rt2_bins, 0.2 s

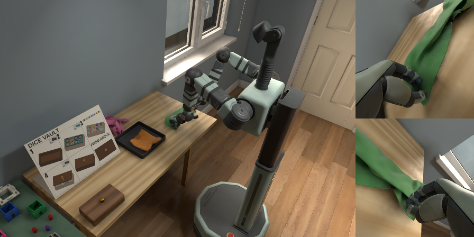R 483 -120 34, 5 0 -100, 94 -35 4, 0, tips 13 37 102, 19 45 104, 5 43 103, -8 36 47. L 492 74 14, 9 -2 -100, -96 26 -9, 14, tips 13 -27 104, 20 -54 106, 5 -52 105, -8 -34 56. Base. Camera -263 1276 1194, 41 -67 -62, -82 -57 8

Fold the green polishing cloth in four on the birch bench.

0 128 128 128 128 128 128 255 128 128 128 128 128 128 128 128 128 128 128 128 128 128 128 128 128 128 201 128 127 128 128 129 128 128 128 128 128 128 128 128 128 128
